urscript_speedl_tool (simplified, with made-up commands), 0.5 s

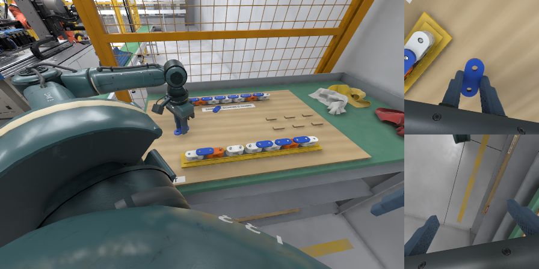R 366 283 49, 0 100 0, -64 0 77, 110. L -78 368 415, -1 100 0, -64 -1 77, 27. Base. Head 50 44. Camera 461, 0 70 72, 100 0 0

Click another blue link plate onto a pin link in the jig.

right: speedl(in_tool([0.000, 0.000, 0.000, 0.00, 0.00, 0.00]), a=5)
right: rq_move(0)
left: speedl(in_tool([-0.112, -0.212, -0.003, 0.00, 0.00, 0.75]), a=5)
left: rq_move(255)
set_base([0.000, 0.000, 0.000])
set_head([0.00, 0.00])
